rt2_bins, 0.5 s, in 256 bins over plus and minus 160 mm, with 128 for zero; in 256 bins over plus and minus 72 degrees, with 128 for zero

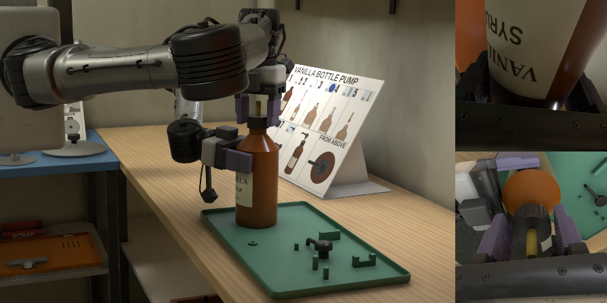R 442 -268 217, 0 0 -100, 71 -71 0, 52. L 443 -268 137, 62 -78 -9, 78 63 0, 84. Base. Camera -35 -1460 443, 32 92 -22, 94 -33 1

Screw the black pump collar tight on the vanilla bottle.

0 127 128 128 128 128 128 170 128 128 128 128 128 128 52 128 128 128
